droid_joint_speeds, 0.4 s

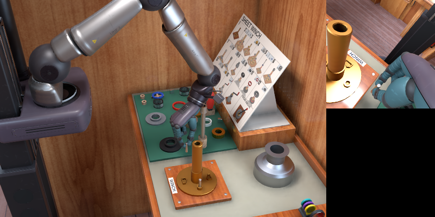R joints 0 60 4 90 -21 68 -173, 445 -55 99, 4 -20 -98, -97 -25 1, 0, tips 15 38 124, 16 56 125, 7 45 63, -10 42 56, -22 41 51. Torso joints 806. Base. Camera 206 -1041 954, 14 81 -57, 98 -19 -3

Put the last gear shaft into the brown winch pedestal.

[0.43, 0.15, 0.35, -0.06, -0.51, 0.04, 0.09, 1.00, 0.000, 0.000, 0.000, 0.000, 0.000, 0.000, 0.000, 0.000, 0.000, 0.000, 0.000, 0.000, 0.000, 0.000, 0.000, 0.001, 0.000, 0.000, 0.000]
